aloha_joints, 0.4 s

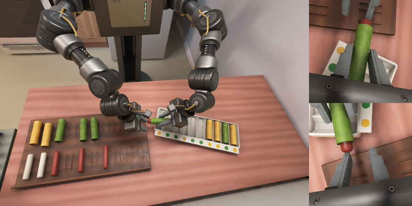R joints 106 6 -123 58 -36 40 -98, 694 -22 82, 8 49 -87, 99 -17 0, 30. L joints 105 7 -129 49 -31 59 -117, 689 59 91, -9 -57 -82, -99 17 0, 27. Torso joints 655. Base. Camera 932 -93 725, -46 19 -87, 21 97 10
[1.828, 0.124, -2.255, 0.858, -0.544, 1.038, -2.039, 0.25, 1.849, 0.102, -2.154, 1.008, -0.633, 0.694, -1.703, 0.28, 0.655, 0.000, 0.000, 0.000]

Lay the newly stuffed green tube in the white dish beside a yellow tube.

[1.830, 0.138, -2.270, 0.851, -0.539, 1.056, -2.051, 0.22, 1.846, 0.083, -2.153, 0.988, -0.632, 0.699, -1.697, 0.28, 0.655, 0.000, 0.000, 0.000]
